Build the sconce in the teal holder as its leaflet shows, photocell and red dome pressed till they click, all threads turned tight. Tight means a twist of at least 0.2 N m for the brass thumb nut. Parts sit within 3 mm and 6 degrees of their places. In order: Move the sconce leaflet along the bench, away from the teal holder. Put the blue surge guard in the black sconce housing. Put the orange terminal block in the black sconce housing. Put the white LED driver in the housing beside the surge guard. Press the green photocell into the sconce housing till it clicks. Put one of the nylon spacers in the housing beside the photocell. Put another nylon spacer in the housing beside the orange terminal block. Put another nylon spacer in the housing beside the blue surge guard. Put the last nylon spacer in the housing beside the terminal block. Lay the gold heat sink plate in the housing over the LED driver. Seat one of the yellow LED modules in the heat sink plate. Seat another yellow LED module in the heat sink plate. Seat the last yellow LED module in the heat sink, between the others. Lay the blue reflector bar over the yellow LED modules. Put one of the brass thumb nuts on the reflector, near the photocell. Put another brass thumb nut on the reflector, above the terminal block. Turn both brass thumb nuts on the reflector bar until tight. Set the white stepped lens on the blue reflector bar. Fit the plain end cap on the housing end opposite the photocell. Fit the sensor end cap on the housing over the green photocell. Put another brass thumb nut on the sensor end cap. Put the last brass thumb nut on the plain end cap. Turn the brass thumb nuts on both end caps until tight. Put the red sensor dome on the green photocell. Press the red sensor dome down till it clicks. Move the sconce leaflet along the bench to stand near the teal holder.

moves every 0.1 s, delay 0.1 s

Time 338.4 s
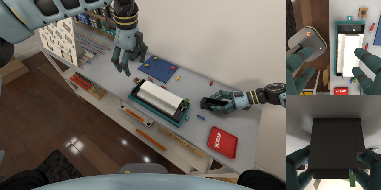C555 R591635323428567519475500403039t519473631i519528631m481529631r481472631e623558248 L487574329501600500558499582066t519541631i519459631m481459631r481541631e419531294 E500555

Rt500506498i500490497m500491497r500509497
Rt500511496i500482494m500483494r500517494
Rt500515496i500477493m500478493r500522493
Rt500514496i500478493
Rm500480493r500520493
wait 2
R500490500498500492500
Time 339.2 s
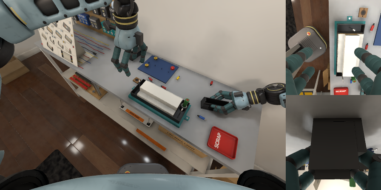C555 R591635323428567519475500403033t519476630i519525631m481525630r481476630e623558248 L487574328501600500558499582066t519541631i519459631m481459631r481541631e419531294 E500555

R500481502495501483500
R501476504493503474500
R501476505492504470500
R502480506491504467500
R502483507490504467500
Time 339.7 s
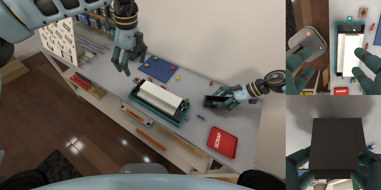C555 R592629325451586514472500404033t519476630i519525631m481525630r481476630e624555245 L487574329501600500558499582066t519541631i519459631m481459631r481541631e419531294 E500555

R503486507490504466500
R503488506490504467500
R503491506489504466500
R503493506489504467500
R503496506488504467500
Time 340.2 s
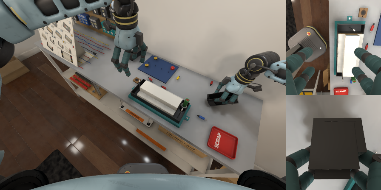C555 R595625327497600501467500406033t519476630i519525631m481525630r481476630e621552254 L487574328501600500558500582066t519541631i519459631m481459631r481541631e420531294 E500555

R503498506488504467500
R503501506487504467500
R503503506487504467500
R503507505487503468500
R503510504488503470500
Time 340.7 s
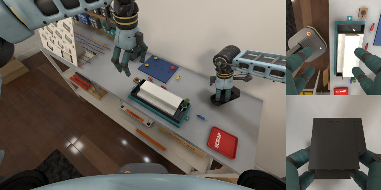C555 R598625329542589482461500408033t519476630i519525631m481525630r481476630e610549274 L488574328501600500558499582066t519541631i519459631m481459631r481541631e420531293 E500555

R502509502491502479500
hold
hold
R499499498500500498500
hold
